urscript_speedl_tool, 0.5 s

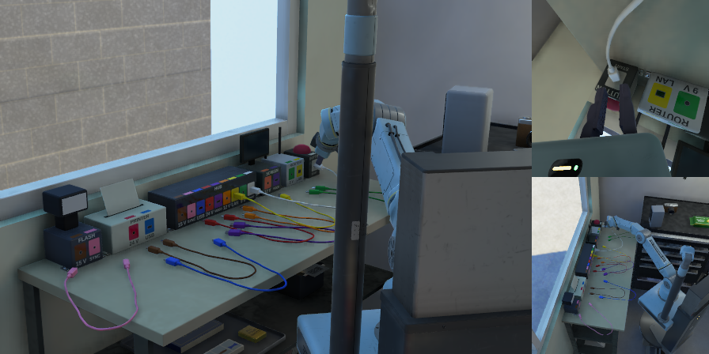R 169 585 2079, -15 75 65, -51 50 -70, 18. Base. Camera 651, 0 29 96, 100 -1 0

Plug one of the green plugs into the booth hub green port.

speedl(in_tool([0.022, 0.079, -0.066, -0.61, 0.08, -0.30]), a=5)
rq_move(190)
set_base([0.000, 0.000, 0.000])
